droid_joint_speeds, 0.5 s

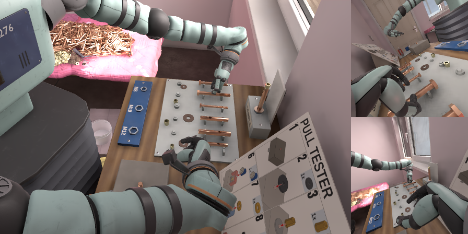R joints 94 23 -105 61 -18 68 121, 437 95 176, -78 27 -57, 33 95 0, 21, tips 13 16 104, 13 62 106, 5 37 62. L joints 29 52 2 42 146 -133 -43, 401 470 32, -20 -34 -92, -35 90 -26, 14, tips 14 -21 90, 14 -58 91, 5 -37 63. Torso joints 262. Base. Camera 576 -256 668, -27 64 -72, 90 43 4

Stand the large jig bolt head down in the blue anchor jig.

[0.00, 0.00, 0.00, 0.00, 0.00, 0.00, 0.00, 0.74, 0.000, 0.000, 0.000, 0.000, 0.000, 0.000, 0.000, 0.000, 0.000, 0.12, -0.06, -0.01, -0.30, -0.14, 0.01, -0.21, 0.83, 0.000, 0.000, 0.000, 0.000, 0.000, 0.000, 0.000, 0.000, 0.000, 0.000, 0.000, 0.000, 0.000]
